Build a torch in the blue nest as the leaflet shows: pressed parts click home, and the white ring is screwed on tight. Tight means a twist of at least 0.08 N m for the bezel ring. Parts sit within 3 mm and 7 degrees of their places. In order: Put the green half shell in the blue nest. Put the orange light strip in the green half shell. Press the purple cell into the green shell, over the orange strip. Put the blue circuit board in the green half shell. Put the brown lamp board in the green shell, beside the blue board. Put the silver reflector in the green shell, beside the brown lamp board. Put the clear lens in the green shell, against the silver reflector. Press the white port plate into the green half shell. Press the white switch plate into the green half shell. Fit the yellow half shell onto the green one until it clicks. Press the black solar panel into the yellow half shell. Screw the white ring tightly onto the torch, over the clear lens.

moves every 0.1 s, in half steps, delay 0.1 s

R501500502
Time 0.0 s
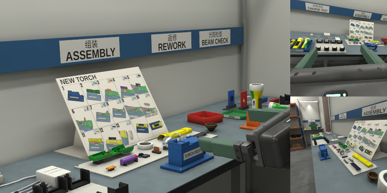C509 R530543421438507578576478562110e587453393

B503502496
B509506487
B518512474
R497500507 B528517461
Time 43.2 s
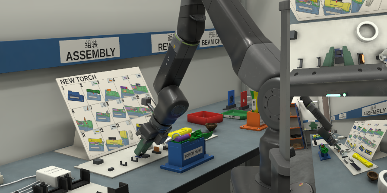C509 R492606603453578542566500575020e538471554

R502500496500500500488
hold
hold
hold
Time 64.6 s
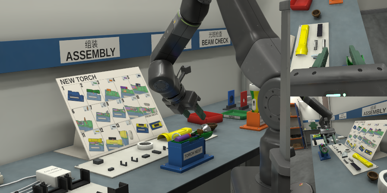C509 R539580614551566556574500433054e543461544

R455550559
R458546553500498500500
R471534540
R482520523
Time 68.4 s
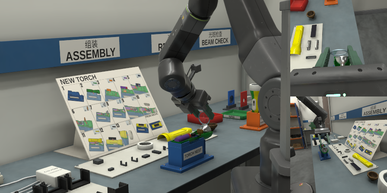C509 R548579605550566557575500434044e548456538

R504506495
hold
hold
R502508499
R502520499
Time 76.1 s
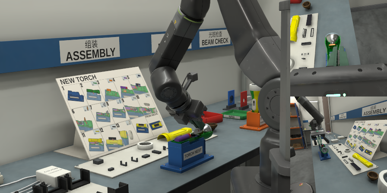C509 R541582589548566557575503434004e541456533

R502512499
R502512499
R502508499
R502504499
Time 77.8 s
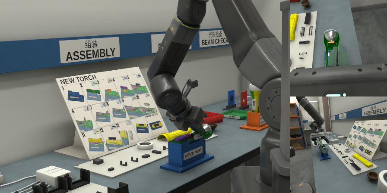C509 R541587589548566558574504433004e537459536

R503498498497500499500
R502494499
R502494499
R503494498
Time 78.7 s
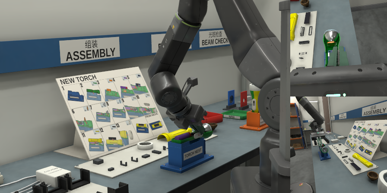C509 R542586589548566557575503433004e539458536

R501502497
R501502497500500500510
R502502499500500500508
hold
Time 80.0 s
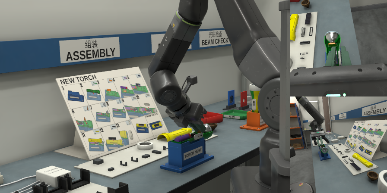C509 R541584589548566557575503433012e540457534

R492474574
R491476591
R492496595
R491520594501498497500
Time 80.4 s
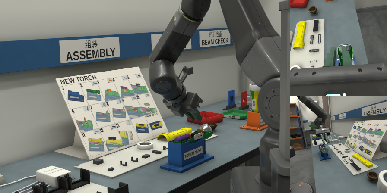C509 R540578604549567557574502433015e544457538

R489538592
R490546589
R492550588500500500500
R491550586
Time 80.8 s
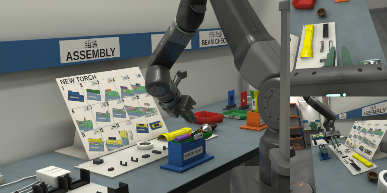C509 R537586624549566557575501434015e541467551

R490548585502498499500
R490544577502498499500
R494534558
R497520537
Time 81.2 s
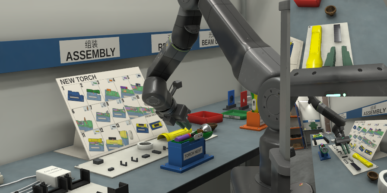C509 R535596643550566557575500434015e539481564

R498508515
R499502503
R501498497500500500500
hold
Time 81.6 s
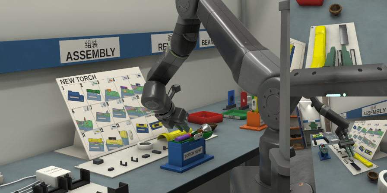C509 R535599648550566557575500434015e538486568

hold
R503508501
R505518504499500498500
R504522502
R503516501
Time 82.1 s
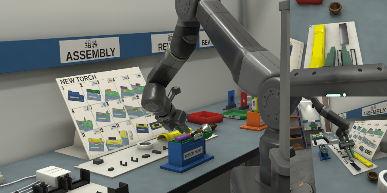C509 R535602649551566556575499434015e538488569

R502508499
R502504496
hold
hold
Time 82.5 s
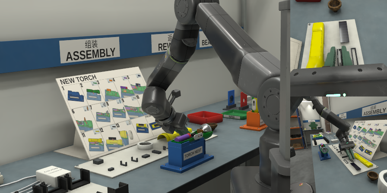C509 R535604649551565556575499434015e538490570

R502498499500500500485
hold
hold
hold
hold
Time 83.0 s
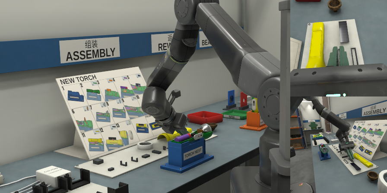C509 R535604649551565556575499434004e538490570

hold
R501482497
R501468494
R502464473
R500470448
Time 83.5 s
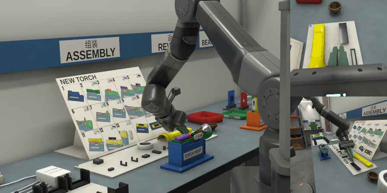C509 R535601649551566556575499434004e538487569

R499468423
R501464407499500498500
R502460399
R501458397
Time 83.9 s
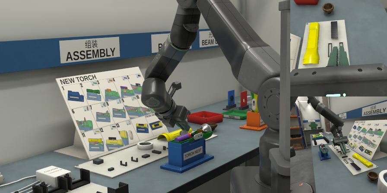C509 R535594634550565556575499434004e538477559

R500458398
R501460400499500498500
R501466400
R501472405497502499500
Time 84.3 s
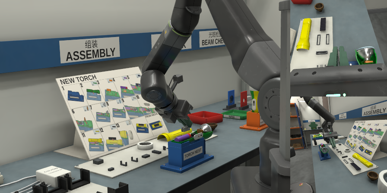C509 R534586612551565557575498434004e538465546

R502480428497502499500
R502490454
R501502476
R500506493
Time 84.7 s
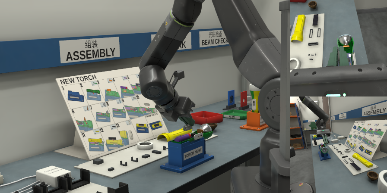C509 R535581596551565555575497434004e538459536

R502504499
hold
hold
R502506499
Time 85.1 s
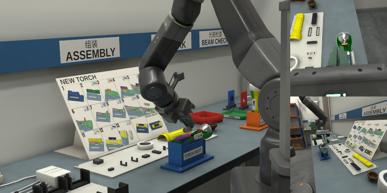C509 R534582595551566555575497434004e537459536

R502512499
R502514499
R502510499
hold
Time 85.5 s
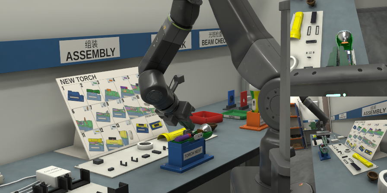C509 R534585595551566555575497434004e536461538

hold
hold
R502504499
R503508498
R503510498
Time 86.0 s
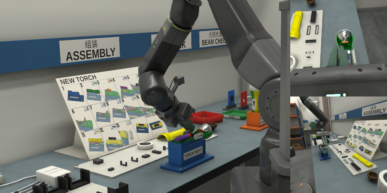C509 R534586595551566555575497434004e535461538

R503512498499500498500
R504514495
R506518494
R507518496
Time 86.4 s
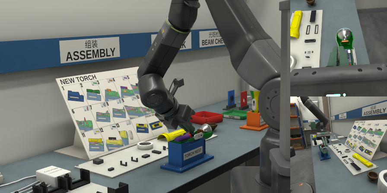C509 R534587595552565556575497434004e534463539

hold
hold
R505512497
R503506498
R502502499
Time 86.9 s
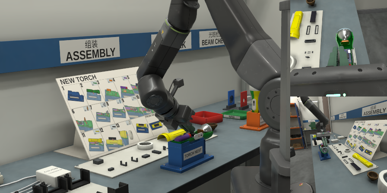C509 R534587595552564556575497434004e534463539

R502498499498500504500
R502496499499500503500
R502494499
hold
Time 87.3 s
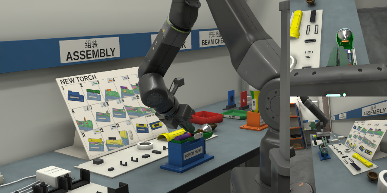C509 R534587595552565555575497434004e535462539

hold
hold
R501500497500498500500
R501502497
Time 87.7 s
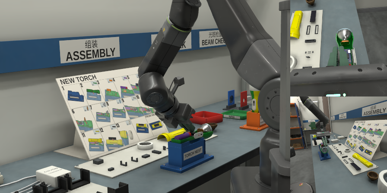C509 R534586595552565555575497434004e535462539

R502502499500498500500
R502502499500498500510
R502502499500500500508
hold
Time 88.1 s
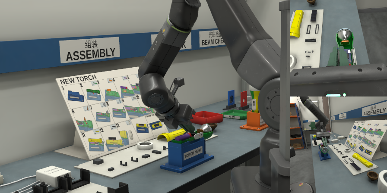C509 R534587595551565556576496435004e535462539

hold
hold
hold
hold
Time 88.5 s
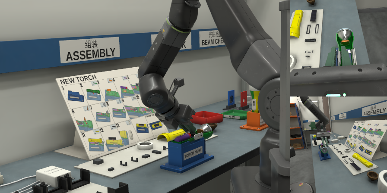C509 R534587595551565556576496435012e534462539

hold
hold
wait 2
R501484497
R500472500501498502536
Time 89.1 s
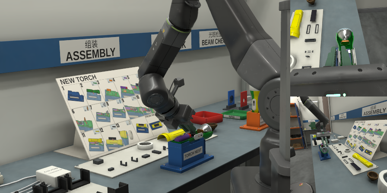C509 R534587595551565556576496435012e534462539

R499472513504488507500
R498480530507478512500
R497482540509474514500
R495480541510470515500
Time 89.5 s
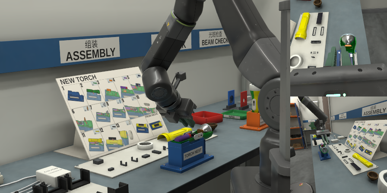C509 R534582598543566562581502441014e539458536

R493480545511468517500
R493482549508468516500
R493494549502468515500
R493506545499466513500
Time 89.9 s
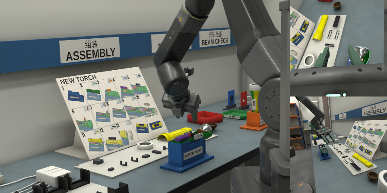C509 R532578609520565573591515462048e546454535

R493514545498464511500
R495516548496466512500
R494518551493466511500
R494518554492466510500
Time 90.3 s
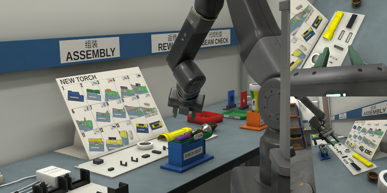C509 R530581619495567574596523486048e551456540

R494516551491466508500
R495514544490466506500
R495514541488466503500
R497514540487466501500
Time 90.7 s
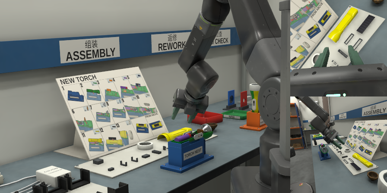C509 R529585630472571564595529509048e556460549

R497514540487466499500
R499516539488466496500
R499516539489468493500
R501516539487468491500
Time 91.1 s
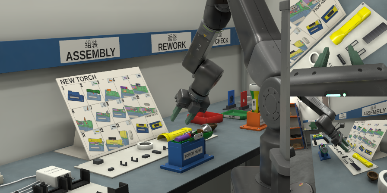C509 R528589640458578547590530530048e558466558

R502516537485470488500
R503516538486470485500
R503516538488472481500
R505518537487474480500
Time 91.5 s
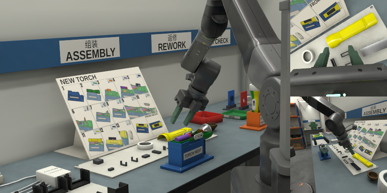C509 R528593648457586528584526548048e558475567

R505516535489476479500
R506516536489476476500
R507514538488478474500
R509516537489482471500
